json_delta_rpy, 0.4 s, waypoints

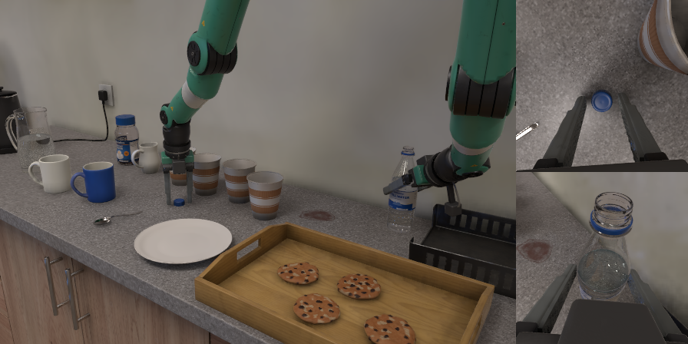R 362 75 102, 41 72 -57, 87 -49 0, 70. L 51 560 16, 8 15 -99, 88 -47 0, 44. Base. Camera -557 -403 472, 65 69 -32, 73 -68 0

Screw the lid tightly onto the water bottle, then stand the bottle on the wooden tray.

{"right": {"position": {"x": 1.7, "y": 2.7, "z": -3.9}, "rotation": {"roll": -0.3, "pitch": 0.4, "yaw": -0.5}}, "left": {"position": {"x": -0.7, "y": -0.1, "z": -1.5}, "rotation": {"roll": 0.4, "pitch": -0.2, "yaw": 0.0}}, "base": {"forward": -0.1, "left": -0.2, "turn_left": 0.0}}
